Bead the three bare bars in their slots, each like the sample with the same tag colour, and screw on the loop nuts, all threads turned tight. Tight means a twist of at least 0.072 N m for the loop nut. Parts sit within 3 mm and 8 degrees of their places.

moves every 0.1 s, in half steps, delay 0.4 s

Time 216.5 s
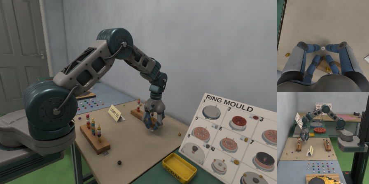C518 R532597410500600500457501590033t500474657i526500657m500526657r474500657e486496369

R498508500
hold
R500500500
hold
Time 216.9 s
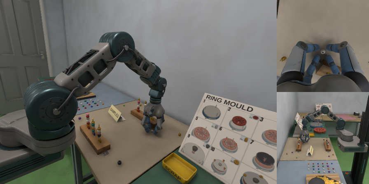C518 R532604410500600500457500590037t500472657i528500657m500528657r472500657e487498370

hold
Rt500504500i495500500m500495500r505500500
hold
Rt500504500r505500500
Rt500504500i495500500m500495500r505500500
Rt500504500i495500500m500495500r505500500
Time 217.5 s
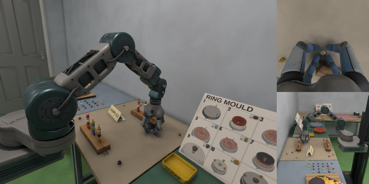C518 R532604410500600500457500590037t500472657i528500657m500528657r472500657e487499370

Rt500504500i495500500r505500500
Rt500504500i495500500m500495500r505500500
Rt500504500i495500500m500495500r505500500
Rt500504500i495500500m500495500r505500500
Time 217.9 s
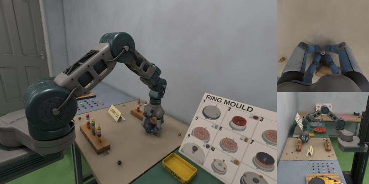C518 R532604410500600500457500590027t500477657i523500657m500523657r478500658e487499370

Rt500504500i495500500m500495500r505500500
Rt500505500i500500499m500499500r500500499
Rt500501499i497500498m500497498r504500498
R500502500t500503498i492500496m500493496r508500496
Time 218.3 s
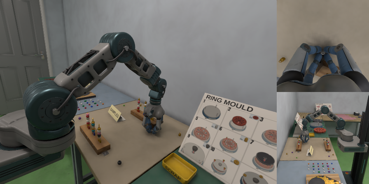C518 R532604410500600500457500590016t500482657i517500657m500517657r484500658e487499370

Rm500492496
Rm500493497
Ri493500497m500494497
hold
hold
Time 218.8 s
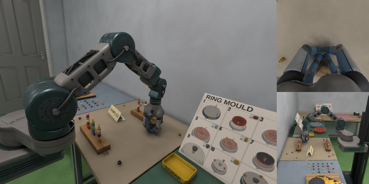C518 R532604410500600500457500590011t500485657i515500658m500515657r485500658e487499370

R500482500
R496462500
R482456495500502500500
R463460488500506500500
R437462483500512500500e451462468
R415458476500516500500e438460457
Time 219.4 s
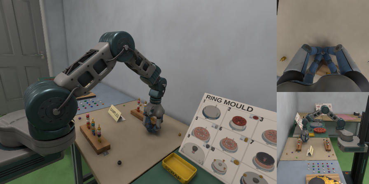C518 R532602410500600500457500590011t500485657i515500658m500514657r485500658e487498369

R403458473500518502500
R399460471500520502500
R399462473498520502500
R397462473498520502500
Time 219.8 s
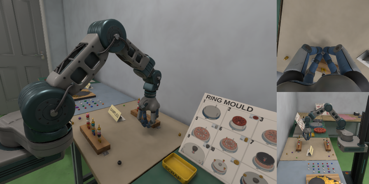C518 R522593407501600500462500593011t500485657i515500658m500514657r486500658e480491365

R397464471500520502500
R397466471500520502500
R397466471500520502500
R397468473498520502500
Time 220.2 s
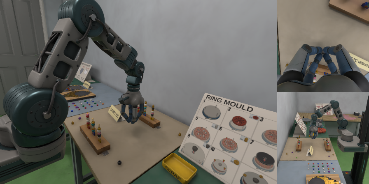C518 R501584401501600500476500597011t500485657i515500658m500514657r486500658e465481354

R399470473498520504500
R405474474500520504500
R421482478500518502500
R441490483498514502500e477500471
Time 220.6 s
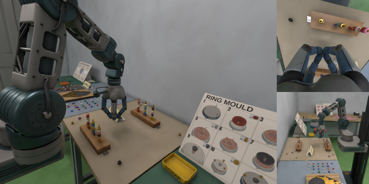C518 R479577395502600501491499600011t500485657i515500658m500514657r486500658e451474342

R466500492498508502500
R484506497500504502500
hold
hold
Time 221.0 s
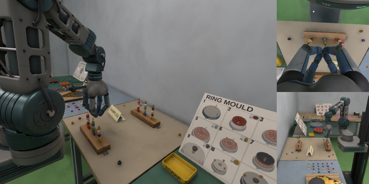C518 R461572390501600501505499600011t500485657i515500658m500514657r486500658e443472330

R500500500500500502500
hold
hold
hold
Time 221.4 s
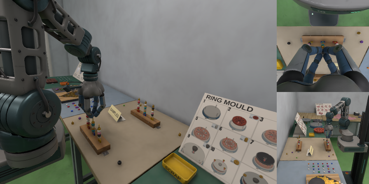C518 R457573389501600500508500600011t500485657i515500658m500514657r486500658e441472328

R500506500
R500512500
R500516500
R500516500
R500520500
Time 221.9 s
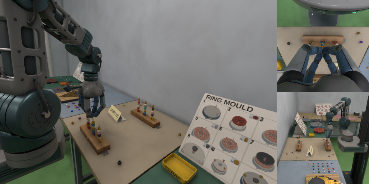C518 R457573389500600500508500600011t500485657i515500658m500514657r486500658e441472329

R500524500
R500518500
hold
hold
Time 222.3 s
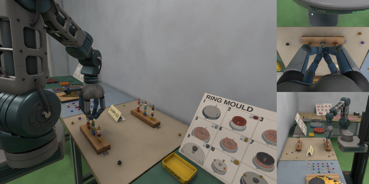C518 R457576389500600500508500600011t500485657i515500658m500514657r486500658e442472330

hold
Ri495500498m500496499r505500498
R500502502t500501499i498500499m500499499r502500499
R500500502t500499500i501500500m500501500r499500500
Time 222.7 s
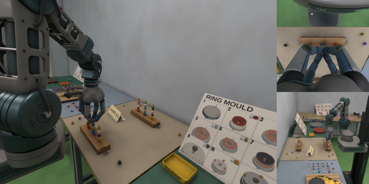C518 R457580389500600500508500600011t500485657i515500658m500514657r486500658e442473332

R500496500t500497500i503500500m500503500r497500500
R500480500t500495500i505500500m500505500r495500500
R502464498t500488500i512500500m500512500r487500499
R513464487t500490501r489500500
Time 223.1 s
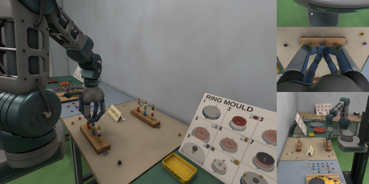C518 R457580389500600500508500600012t500484657i515500658m500515657r485500658e442473332

R527474473
R548484454t500498500r497500500
R565488437
R571492427
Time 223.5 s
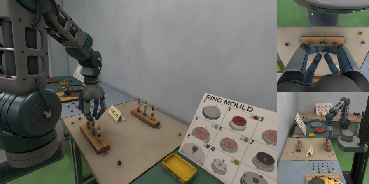C518 R458576389500600500508500600022t500479657i520500658m500520657r480500658e442472330

R574498425
R575512427
R573526429
R567546435
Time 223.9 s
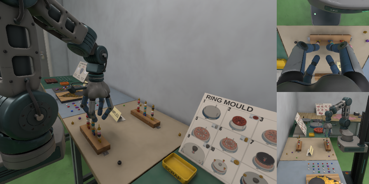C518 R467571380500600500508500600037t500472657i528500658m500528658r472500658e439472323

R559562443
R546576456
R533582470
R519572483
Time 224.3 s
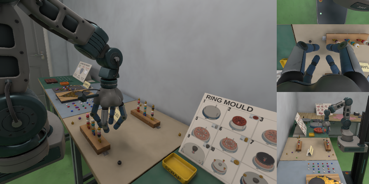C518 R483574364499600501508500600037t500472657i528500658m500528658r472500658e438472321

R508556492e533518516
R502536498
R498518500
R500508502
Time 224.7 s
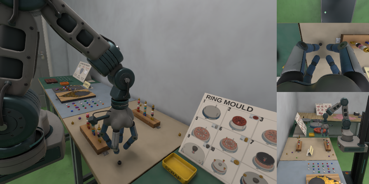C518 R493589354499600500508500600037t500472657i528500658m500528658r472500658e449474327

hold
hold
hold
R500512502
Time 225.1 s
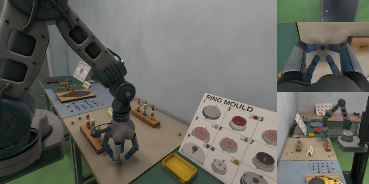C518 R494597353500600500508500600037t500472657i528500658m500528658r472500658e454477330

R498526502
R498532500
R500526500
R500516500
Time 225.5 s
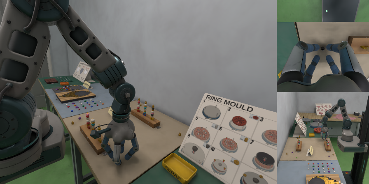C518 R494598353500600500508500600037t500472657i528500658m500528658r472500658e454477330

R500510500
hold
hold
Rt500505500i494500500m500495500r505500500
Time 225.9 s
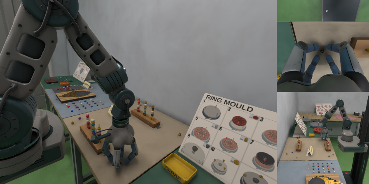C518 R494604353500600500508500600037t500472657i528500658m500528658r472500658e459479333

hold
Rt500505500m500495500r505500500
Rt500505500i494500500m500495500r505500500
Rt500505500i494500500m500495500r505500500
Rt500505500i494500500m500495500r505500500
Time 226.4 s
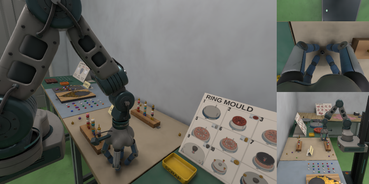C518 R494604353500600500508500600035t500473657i528500658m500527658r473500658e459479333

Rt500505500i494500500m500495500r505500500
Rt500505500i494500500m500495500r505500500
Rt500505500i494500500m500495500r505500500
Rt500505500i494500500m500495500r506500500
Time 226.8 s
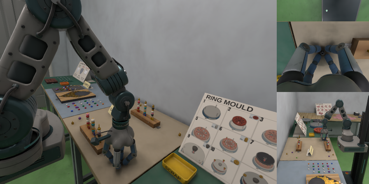C518 R494604353500600500508500600022t500480657i521500658m500521658r479500658e459479333

Rt500502499i496500498m500496498r504500498
Rt500504497i492500496m500493496r507500496
hold
Ri493500496
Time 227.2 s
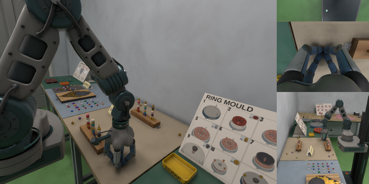C518 R494604353500600500508500600012t500485658i516500658m500516658r484500658e459479333

hold
hold
R500482500
R498462502
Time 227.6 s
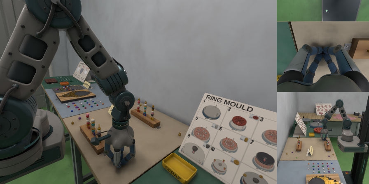C518 R494604353500600500508500600011t500486657i514500658m500515658r485500658e459479333

R488450509
R475446521500498500500
R460440536
R448436548
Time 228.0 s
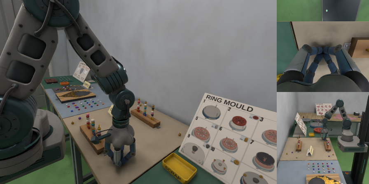C518 R494602354500600500508500600011t500486657i515500658m500515658r485500658e458479332

R439436553
R437438557
R439442557
R441448553
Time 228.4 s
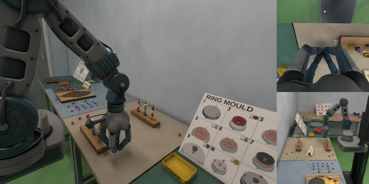C518 R486588360501600500507500600011t500486657i515500658m500515658r485500658e445473327

R452462544
R462478532
R479494521
R492504510
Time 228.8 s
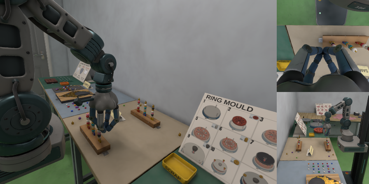C518 R473575372501600500507500600011t500486657i514500658m500515658r485500658e438472321

R498506502
hold
hold
R500506500
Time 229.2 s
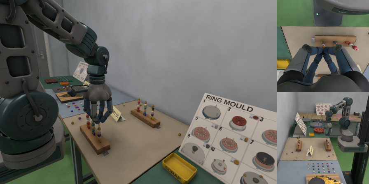C518 R468573377501600500507500600011t500486657i514500658m500515658r485500658e438472321

R500512500
R500516500
R500516500
R500520500
R500524500
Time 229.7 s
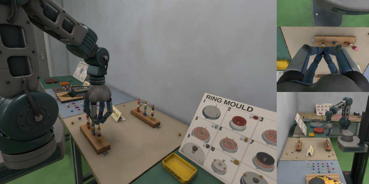C518 R468574377500600500507500600011t500486657i514500658m500515658r485500658e438472322

R500518500
hold
hold
hold
